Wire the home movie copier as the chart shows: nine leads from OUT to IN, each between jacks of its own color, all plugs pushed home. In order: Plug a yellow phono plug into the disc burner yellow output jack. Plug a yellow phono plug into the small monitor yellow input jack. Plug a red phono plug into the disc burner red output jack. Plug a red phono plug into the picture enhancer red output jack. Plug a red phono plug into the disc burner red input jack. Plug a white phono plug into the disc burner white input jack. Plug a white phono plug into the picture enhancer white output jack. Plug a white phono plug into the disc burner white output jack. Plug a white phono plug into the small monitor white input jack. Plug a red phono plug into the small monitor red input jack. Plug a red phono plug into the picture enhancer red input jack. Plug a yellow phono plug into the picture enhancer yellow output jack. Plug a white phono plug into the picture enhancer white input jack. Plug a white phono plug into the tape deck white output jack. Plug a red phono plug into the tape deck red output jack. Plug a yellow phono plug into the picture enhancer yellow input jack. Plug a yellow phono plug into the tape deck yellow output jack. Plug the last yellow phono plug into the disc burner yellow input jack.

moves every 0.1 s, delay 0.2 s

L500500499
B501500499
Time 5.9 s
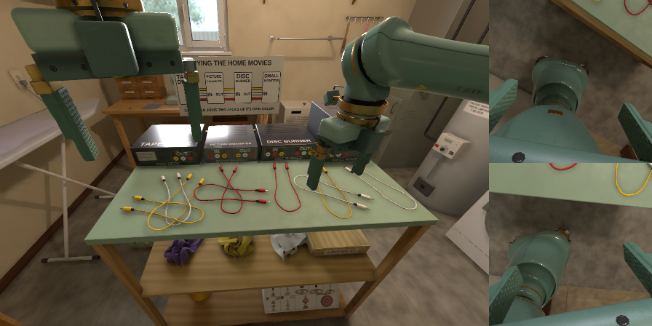C534 R547560325500600499593500537110e614517298 L471527303501600500593499538110e419489255 E478534

R500499499 B503498497
L500499500 B506496494
B510495490
B513493487
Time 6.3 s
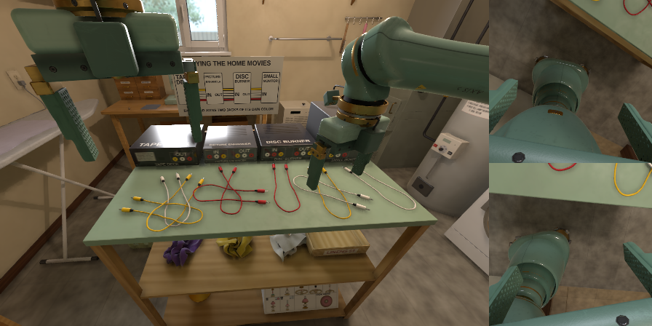C534 R547560325500600499593500537110e614517299 L471527303501600501593499538110e419489255 E478534

B516491484
B518489482
B521488480
B523487477
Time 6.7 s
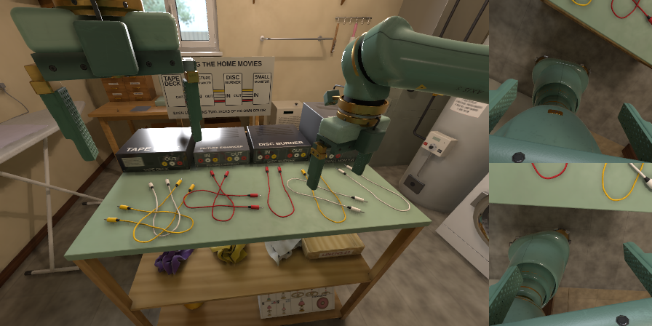C534 R547560325500600499593500537110e614517299 L471527303501600500593499538110e419489255 E478534

B524486475
B526485474
B528484473
B528484472
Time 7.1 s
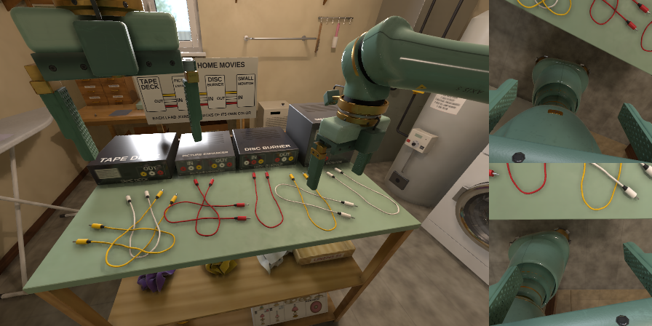C534 R547560325500600499593500537110e613517298 L471527303501600500593499538110e418489253 E478534

R500500500 B527484472
B528484472
B527484473
B526485474
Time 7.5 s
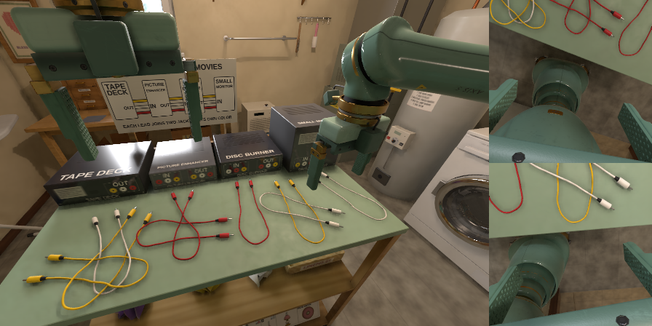C534 R547560325500600499593500537110e614517299 L471527303501600500593499538110e419489255 E478534

B525486475
B524487477
B521488479
B518489481
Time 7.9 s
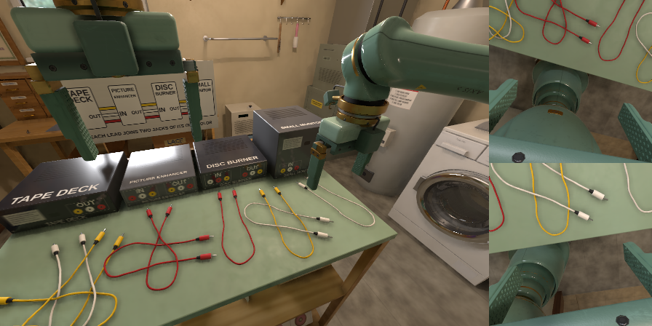C534 R547560325500600499593500537110e613517298 L471527303501600500593499538110e419488253 E478534

B516491484
B513493487
B510494490
B507496493
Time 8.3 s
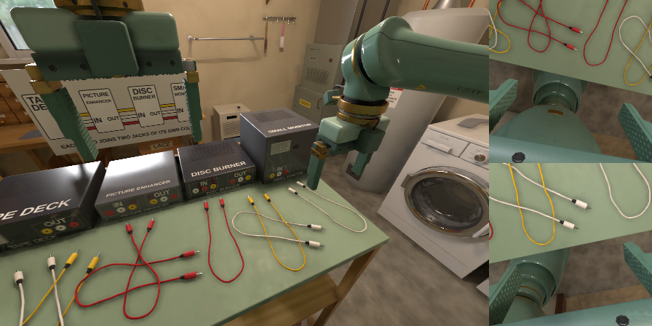C534 R547560325500600499593500537110e614517298 L471527303501600500593499538110e419488255 E478534

B504498496
hold
hold
hold
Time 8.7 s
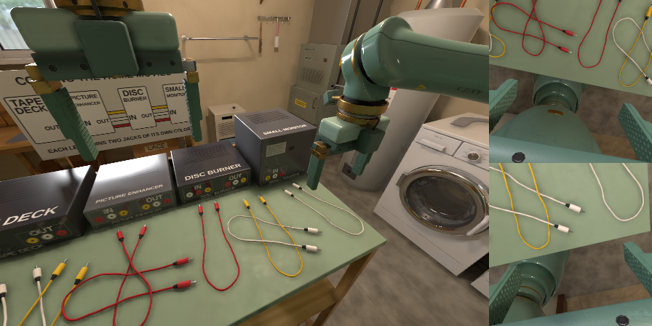C534 R547560325500600499593500537110e614517298 L471527303501600500593499538110e419489255 E478534

hold
E503501
E521507
E549516
E575524
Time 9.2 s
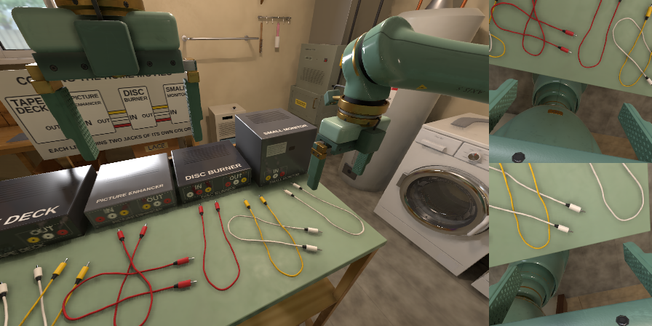C534 R549560324500600499593500536110e615517296 L472527304501600500593499536110e420488257 E479535

E583526
E568521
hold
hold
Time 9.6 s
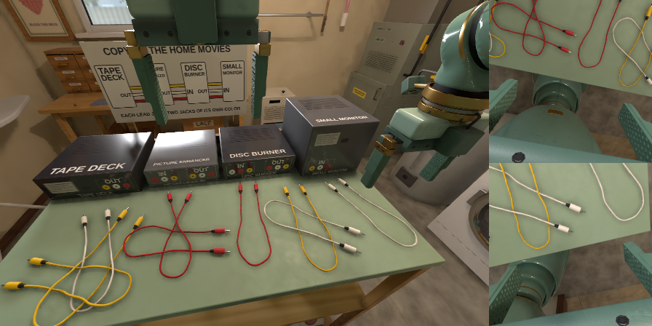C540 R576558306500600499600500506110e630515260 L496525310501600500600499506110e432486281 E496540

hold
hold
hold
hold
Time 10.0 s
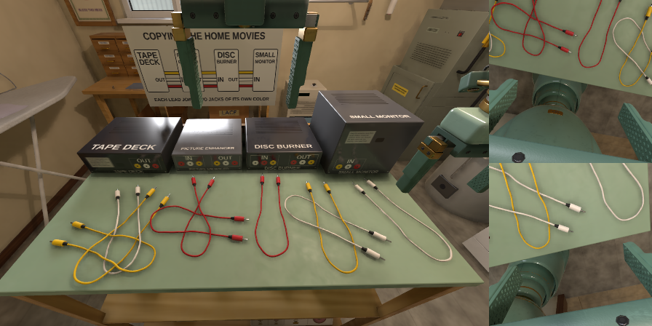C541 R580558301500600499600500499110e631514251 L501525310501600500600499500110e435486286 E500541

hold
R496504505502500500460 L493503500501500500500
R492511512504500500460 L485507500502500500500
R485520522506500500460 L472513501504500500500
R479527530509500500460 L462518502505500500500
R476531535511501500460 L456522502505500500500
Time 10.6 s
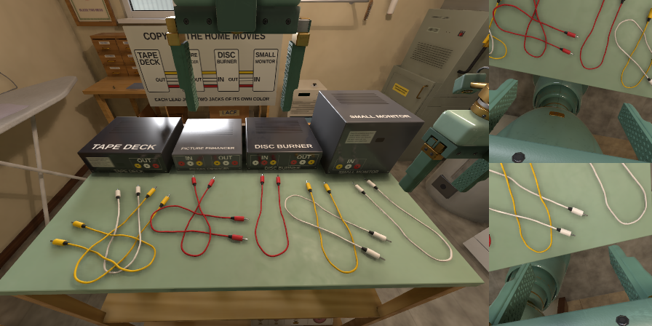C541 R578561305500600503600500499070e630515255 L497527310501600502600499499110e428487286 E500541

R475532538513501500488 L455523501506500500500
R474534539513500500500 L454523501506500500500
R474533538513500500500 L454522501506500501500
R474533538513501500500 L454523502506500501500
